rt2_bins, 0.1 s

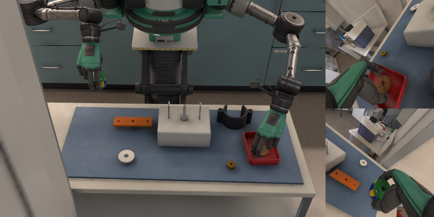R 448 -217 1008, -2 0 -100, 100 0 -2, 52, tips 15 13 124, 24 80 125, 7 80 125, -10 43 56, -22 42 51. L 588 342 856, -1 0 -100, -86 51 1, 58, tips 15 -11 124, 24 -83 125, 6 -84 125, -10 -41 64, -22 -40 57. Base. Camera 1473 50 1808, -75 -3 -67, -4 100 -1

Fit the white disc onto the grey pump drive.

0 128 128 128 128 128 128 158 128 128 128 128 128 128 128 128 128 128 128 128 128 128 128 128 127 134 128 128 128 101 128 128 128 128 128 128 128 128 128 128 128 128 129 128 129 128 128 128
